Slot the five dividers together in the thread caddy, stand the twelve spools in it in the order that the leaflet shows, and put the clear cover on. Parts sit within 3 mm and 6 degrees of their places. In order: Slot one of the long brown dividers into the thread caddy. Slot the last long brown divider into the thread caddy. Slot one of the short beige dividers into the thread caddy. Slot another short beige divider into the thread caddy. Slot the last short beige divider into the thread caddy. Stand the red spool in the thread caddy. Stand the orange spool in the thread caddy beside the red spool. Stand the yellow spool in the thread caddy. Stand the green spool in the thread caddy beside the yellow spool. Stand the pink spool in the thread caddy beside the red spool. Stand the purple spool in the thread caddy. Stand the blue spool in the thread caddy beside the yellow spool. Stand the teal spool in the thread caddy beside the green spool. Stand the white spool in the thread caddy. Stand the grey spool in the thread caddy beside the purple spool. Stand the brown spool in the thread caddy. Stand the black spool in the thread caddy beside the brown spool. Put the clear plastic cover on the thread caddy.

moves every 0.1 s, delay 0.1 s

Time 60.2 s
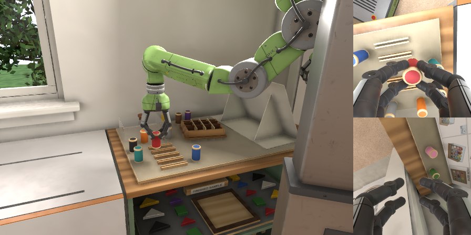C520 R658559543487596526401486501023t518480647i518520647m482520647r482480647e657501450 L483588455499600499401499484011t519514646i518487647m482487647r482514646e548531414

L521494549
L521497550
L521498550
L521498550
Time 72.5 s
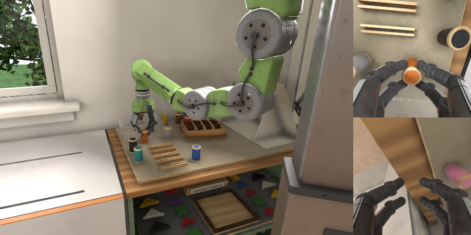C520 R658601543487596526401486501023t518480647i518520647m482520647r482480647e657544450 L466605494500600499409499459013t519515646i518485647m482486647r482513647e521557442

L502490500i500503499
L505481501t500497499r500496499
L514472507500501500500
L524466514500503500500
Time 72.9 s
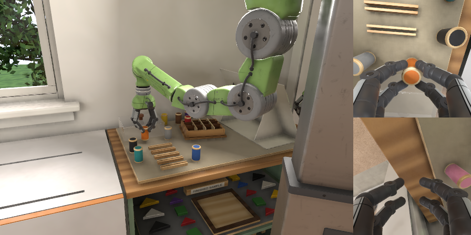C520 R658601543487596526401486501023t518480647i518520647m482520647r482480647e657544450 L467600495499600499409499459011t519512646i518485646m482487646r482512646e521555442

L534468520500505499500
L541474525500506499500
Re500500501 L546482527500506499500e518484510
L547489528500506500500
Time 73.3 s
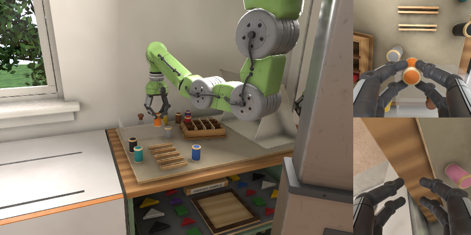C520 R658602543487596526401486501023t518480647i518520647m482520647r482480647e657544450 L482588504499600500406499466011t519512646i518485646m482487646r482512646e526549445

L547493529500506500500
L547495529500506499500
L547494529501506499500
L547494529501506499500
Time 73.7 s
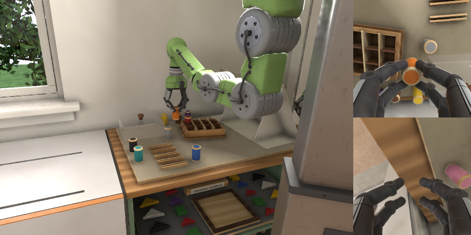C520 R658602543487596526401486501023t518480647i518520647m482520647r482480647e657544450 L502585517500600499403499474011t519512646i518485646m482487646r482512646e533546450

L545496527501506499500
L541499525500506500500
L531503518501504500500
L520505511501502500500
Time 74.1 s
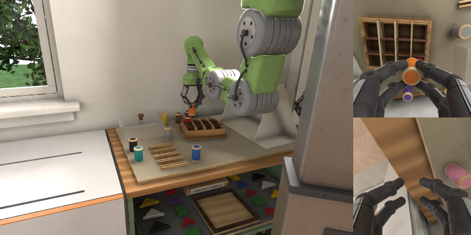C520 R658602543487596526401486501023t518480647i518520647m482520647r482480647e657544450 L520585528499600499402499482011t519512646i518485646m482487646r482512646e540545457

L509504504501501499500
hold
L500499498
hold
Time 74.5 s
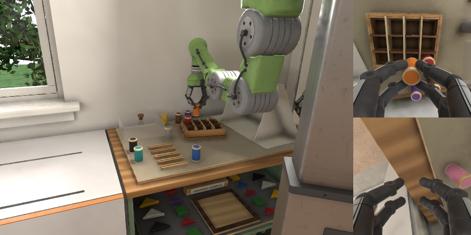C520 R658601543487596526401486501023t518480647i518520647m482520647r482480647e657544450 L523587530500600500401500484011t519512646i518485646m482487646r482512646e542546459

Re500505503 L501500499
L501506499499500500500
Re500503502 L501513499498500500500e500501504
L500517499498500500500
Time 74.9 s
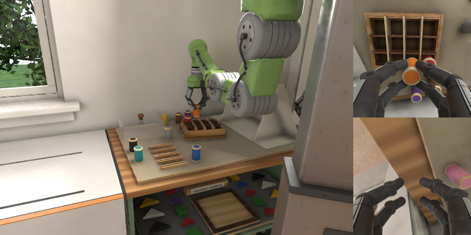C520 R658602543487596526401486501023t518480647i518520647m482520647r482480647e657546450 L523588531500600499401500484011t519512646i518485646m482487646r482512646e542548459

L500521498
L500522498
L501521499
L501516499
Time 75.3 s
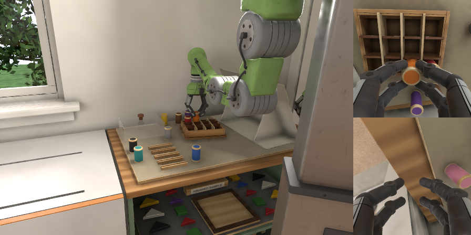C520 R658601543487596526401486501023t518480647i518520647m482520647r482480647e657546450 L523598530500600497401500484011t519512646i518485646m482487646r482512646e542551459

L501510499
L501504498
L500501498
hold
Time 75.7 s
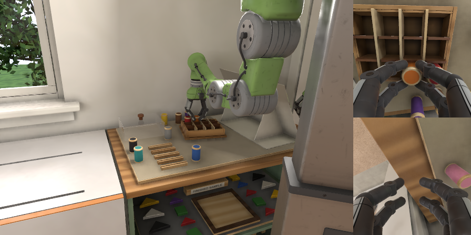C520 R658602543487596526401486501023t518480647i518520647m482520647r482480647e657546450 L523602531500600498401500484011t519512646i518485646m482487646r482512646e542554458

hold
hold
L501498499
Lt499499499i500501499m500503499r500499499
Lt499504500i500498500m500497500r500504500
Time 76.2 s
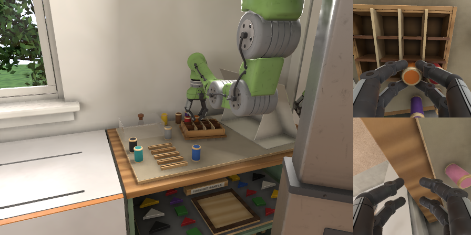C520 R658602543487596526401486501023t518480647i518520647m482520647r482480647e657546450 L523602531500600498401500484011t519512646i518485646m482487646r482512646e542554458

Lt500507500i500495500m500494500r500507500
L500497499t500507500m500494500r500507500
L500496499t500505500m500495500r500507500
L501495499t500502500m500498500r500503500
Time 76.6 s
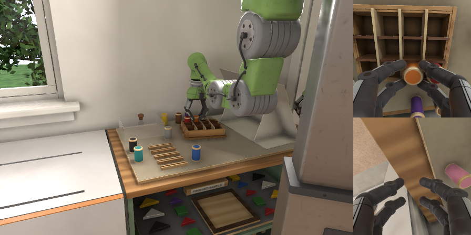C520 R658601543487596526401486501023t518480647i518520647m482520647r482480647e657546450 L523602531500600498401500484021t519519646i518482646m482482646r482518646e542554458

L501493498
L501488498t500499500
L500484499500502500500r500499500
L494485501500507500500
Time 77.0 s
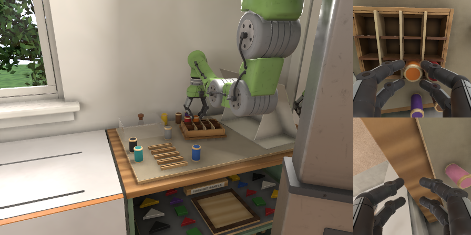C520 R658602543487596526401486501023t518480647i518520647m482520647r482480647e657546450 L523599531500600498401500484024t518521646i518480646m482480646r482521646e542552458

L488489504501513499500
L484495505501517499500
R500499499 L482498506501518500500
L482500506501518501500
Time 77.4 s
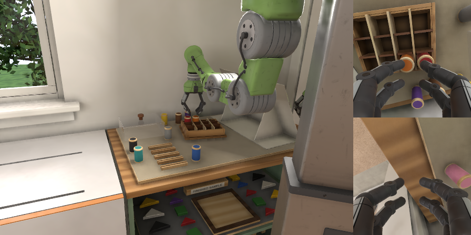C520 R658601543487596526401486501023t518480647i518520647m482520647r482480647e657546450 L519594532501600498400501500023t518520646i518480646m482480646r482520646e539548461

L482499506501519500500
L481499506500519500500
L481498506501518500500
L481499506501518500500
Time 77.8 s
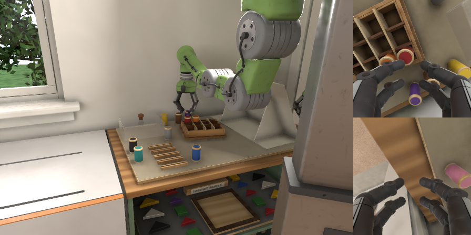C520 R658601543487596526401486501023t518480647i518520647m482520647r482480647e657546450 L511595536501600498404501528023t518520646i518480646m482480646r482520646e535545464

L481499506501518501500
L481498507501519501500
L481498506501519500500
L481498506501518500500
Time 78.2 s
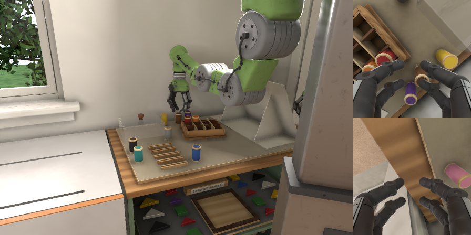C520 R658601543487596526401486501023t518480647i518520647m482520647r482480647e657546450 L502595539500600499415501553023t518520646i518480646m482480646r482520646e531541468

L481498506501518500500
L481497506501518501500
L482497506501519501500
L482497506501519500500
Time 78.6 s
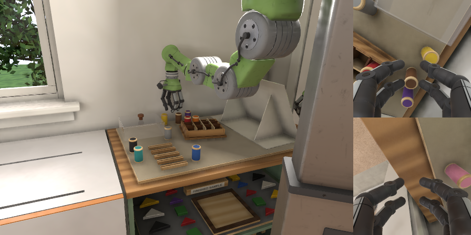C520 R658601543487596526401486501023t518480647i518520647m482520647r482480647e657546450 L494595542500600499432501574023t518520646i518480646m482480646r482520646e526536472

L483497505501518500500e489490508
Re500496502 L486500504501515500500e491495508
L490504503501512500500e493497506
L494502501e496496504
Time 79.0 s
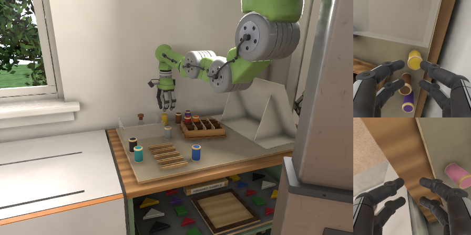C520 R658602543487596526401486501023t518480647i518520647m482520647r482480647e657546450 L487595545501600499454501589023t518520646i518480646m482480646r482520646e521532476

L498501498501502501500
hold
L502499498
L502499499t500502500i500498500m500498500r500502500
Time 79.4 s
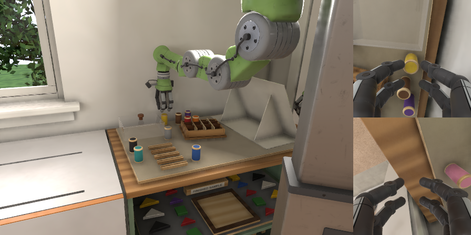C520 R658601543487596526401486501023t518480647i518520647m482520647r482480647e657545450 L485596546500600500459500591023t518520646i518480646m482480646r482520646e520531476

L502504498
L501509497
L502514497
L502515497
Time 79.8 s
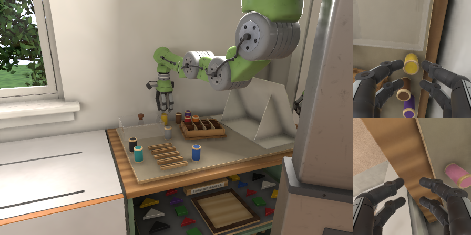C520 R658601543487596526401486501023t518480647i518520647m482520647r482480647e657545450 L485598546500600500459500591027t518522646i518479647m482478647r482522646e520532476

L501513497
L501510498
L501505498
hold
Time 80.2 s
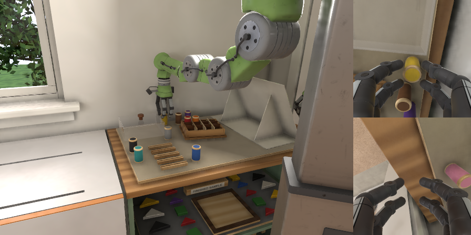C520 R658601543487596526401486501023t518480647i518520647m482520647r482480647e657545450 L485604545500600500459500591027t518522646i518478647m482478647r482522646e520535476

hold
hold
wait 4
Lt500496500i500505500m500505500r500496500
L501499498
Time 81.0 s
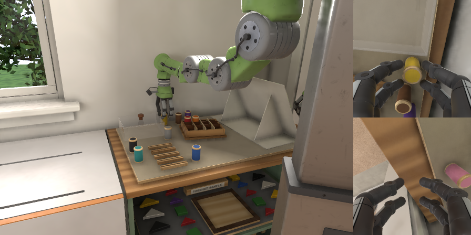C520 R658601543487596526401486501023t518480647i518520647m482520647r482480647e657545450 L485604545500600500459500591027t518522646i518478647m482478647r482522646e520536476

Lt500496500i500505500m500505500
Lt500496500i500505500m500505500r500496500
Lt500496500i500505500m500505500r500496500
Lt500496500i500505500m500505500
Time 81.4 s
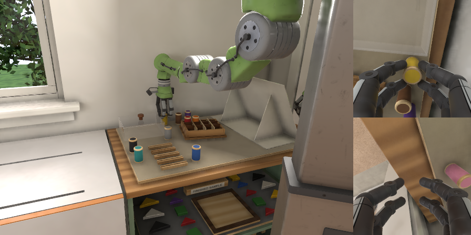C520 R658601543487596526401486501023t518480647i518520647m482520647r482480647e657545450 L485605545500600500459500591016t518516646i518484647m482485647r482517646e520536476

Lt500501500i500500499m500505500r500496501
Lm500505500r500496501
Lm500500499r500495500
L501498498t500495499i500505499m500504498r500496498
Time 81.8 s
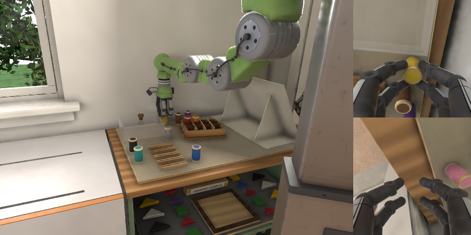C520 R658601543487596526401486501023t518480647i518520647m482520647r482480647e657545450 L485604545500600500459500591016t519517647i518485646m482488647r482514647e520536476

L502492497t500495499i500506499m500505498
L505483496
L514473494500502500500
L524468490499505500500r500497499
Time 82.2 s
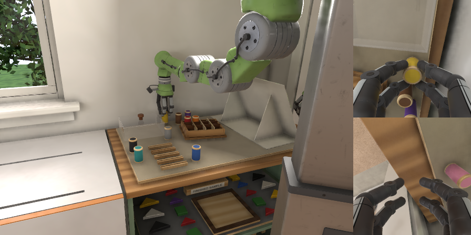C520 R658601543487596526401486501023t518480647i518520647m482520647r482480647e657545450 L486600545500600500459500591013t519515647i518486647m482489646r482513646e521535475

L533468487499506500500m500503499
L540471486499507500500
L546478488499507500500
L550485490499507499500
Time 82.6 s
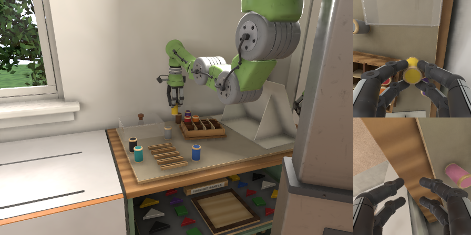C520 R658601543487596526401486501023t518480647i518520647m482520647r482480647e657545450 L501588540499600501467499595013t519515647i518486647m482489646r482513646e529536469

L552491489499508499500
L551494487499508499500
L548496486499507499500
L543499487499506499500
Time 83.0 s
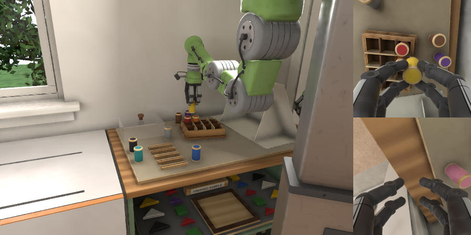C520 R658602543487596526401486501023t518480647i518520647m482520647r482480647e657545450 L522584535499600501478499597013t519515647i518486647m482489646r482513646e540538462

L531503490499505500500
L520506493
L509505496
L503502498500501499500
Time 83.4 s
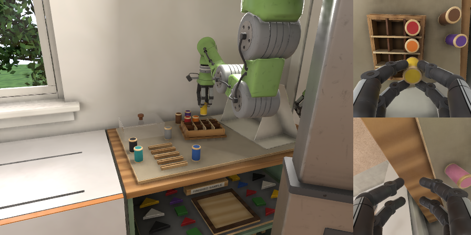C520 R658601543487596526401486501023t518480647i518520647m482520647r482480647e657545450 L533586532499600500483500599013t519515647i518486647m482489646r482513646e546541458

hold
hold
L502505499500500501500
L502513499499500502500
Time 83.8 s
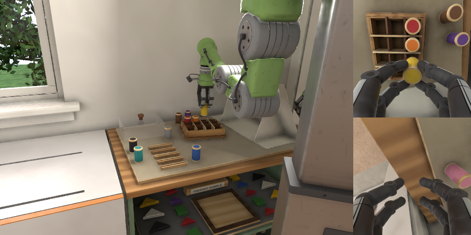C520 R658601543487596526401486501023t518480647i518520647m482520647r482480647e657545450 L533586532500600500484500599013t519515647i518486647m482489646r482513646e546541457

L502519499
L501521499500500501500
L501521498
L501520498e501509498
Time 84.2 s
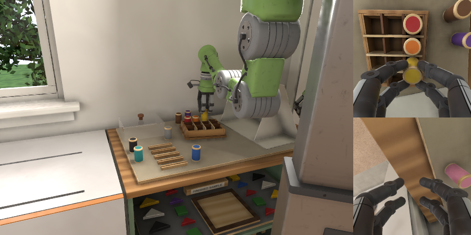C520 R658602543487596526401486501023t518480647i518520647m482520647r482480647e657545450 L534595532498600499484501599013t519515647i518486647m482489646r482513646e547545457

L500515498
L500510498
L500505499
hold
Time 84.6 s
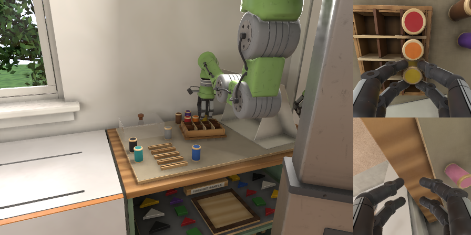C520 R658601543487596526401486501023t518480647i518520647m482520647r482480647e657545450 L534601532498600499484500599013t519515647i518486647m482489646r482513646e547549456

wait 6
L500499499
hold
hold
hold
L501498499t500498499i500503499m500501499r500499499
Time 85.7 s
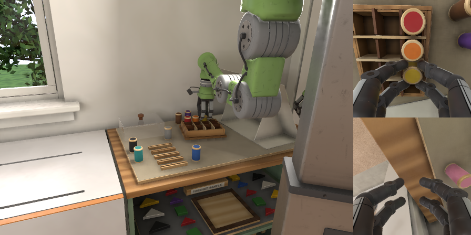C520 R658601543487596526401486501023t518480647i518520647m482520647r482480647e657545450 L533602532498600499484500599013t519515647i518486647m482489646r482513646e547549456

Lt500499500i500501500m500501500r500499500
Lt500501500i500499500m500499500r500501500
L500498499t500502500i500498500m500498500r500502500
L500497499t500503500i500497500m500497500r500503500
L501497499t500503500i500497500m500497500r500503500
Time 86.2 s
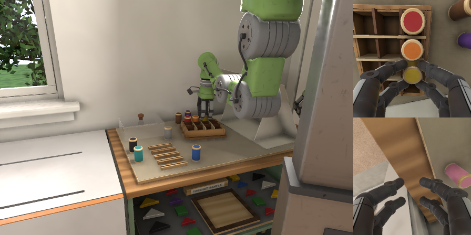C520 R658601543487596526401486501023t518480647i518520647m482520647r482480647e657545450 L533601532498600499484500599016t519517647i518485647m482488647r482514647e547549457

L501495498t500503500i500495500m500492500r500505500
L501492498t500501500m500492500
L501487499i500496500m500492500
L499484497i500499500m500498500
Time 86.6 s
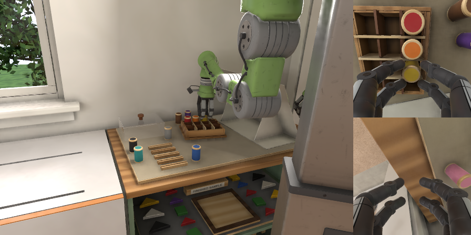C520 R658601543487596526401486501023t518480647i518520647m482520647r482480647e657545450 L534599532498600499484500599024t519520647i518480647m482481647r482519646e547548456

L492486487500501500500i500501500m500501500
L485491476500502499500
L479497465500503499500
L474501459500504499500
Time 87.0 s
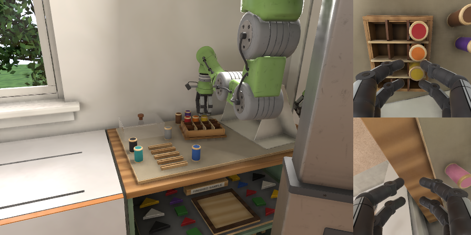C520 R658602543487596526401486501023t518480647i518520647m482520647r482480647e657545450 L530594528498600500485500599024t519520647i518480647m482479647r482520646e546546453

L472503456499504498500
Re500498502 L472503456499504498500e495510472
Re500497502 L472503456499504499500e497516474
Re500497501 L473503455499504499500e498514475
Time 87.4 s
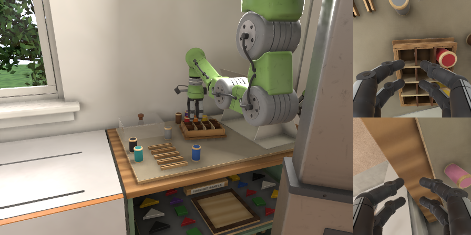C520 R658601543487596526401486501023t518480647i518520647m482520647r482480647e657545450 L519595510501600500491500600024t519520647i518480647m482480647r482520646e544549439

L474503455499504498500
L474503454499504498500
L475503453499504500500
L478502453499505501500
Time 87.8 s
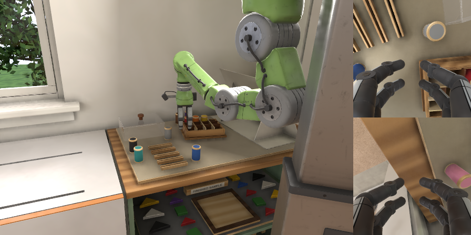C520 R658602543487596526401486501023t518480647i518520647m482520647r482480647e657544450 L507597492503600500497500600024t519520647i518480647m482480647r482520646e544553427

L481501455499504502500
L485501459499504502500
L490504469499503502500
L493506479
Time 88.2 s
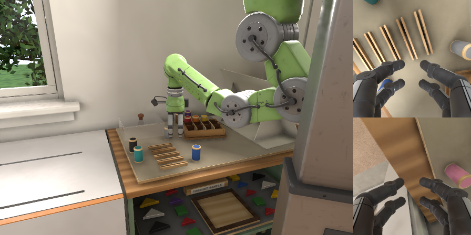C520 R658601543487596526401486501023t518480647i518520647m482520647r482480647e657544450 L499597474502600500503499600024t519520647i518480647m482480647r482520646e547554417

L497505489500501501500
hold
hold
L500499499
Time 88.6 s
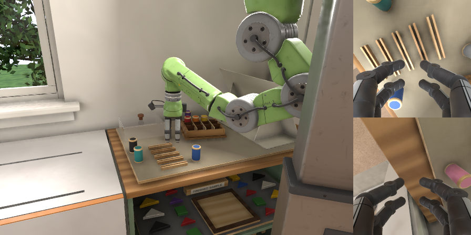C520 R658601543487596526401486501023t518480647i518520647m482520647r482480647e657544450 L497599468500600501505499600024t519520647i518480647m482480647r482520646e549555415

B501500500
B504495500
B511486500
B519475500
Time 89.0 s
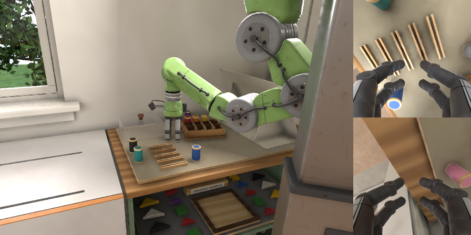C520 R659601544487596526401487501023t518480647i518520647m482520647r482480647e658544450 L498599469500600500505500600024t519520647i518480647m482480647r482520646e550555415

B527465500
B533457500
B537452499
B539450499
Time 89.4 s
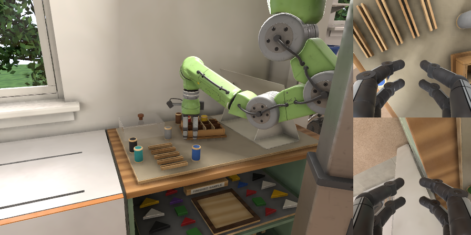C520 R678601551487596526401486501023t518480647i518520647m482520647r482480647e674544457 L517599476500600500505500600024t519520647i518480647m482480647r482520646e566555421

B539449500
B538450500
B535454500
B531460500
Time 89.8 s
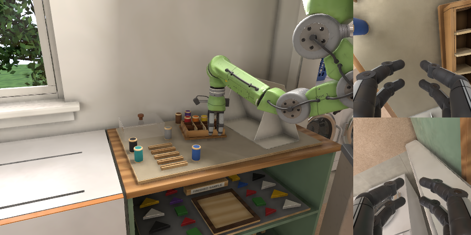C520 R703602561487596526401486501023t518480647i518520647m482520647r482480647e699544466 L542599486500600500505500600024t519520647i518480647m482480647r482520646e591555431

B525468500
B518477500
B510488500
hold
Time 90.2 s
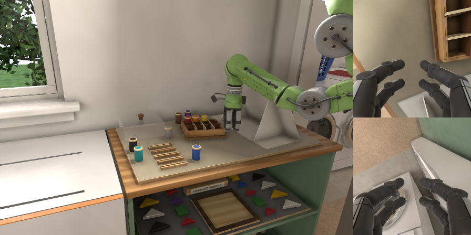C520 R718602567487596526401486501023t518480647i518520647m482520647r482480647e716545473 L557599492499600500505500600024t519520647i518480647m482480647r482520646e608555438

hold
hold
hold
hold
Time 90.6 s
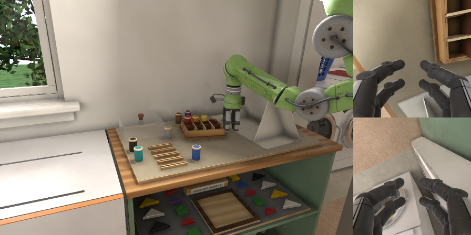C520 R717601567487596527401487501023t518480647i518520647m482520647r482480647e717545473 L556599492500600500505500600024t519520647i518480647m482480647r482520646e609555438

hold
hold
hold
hold
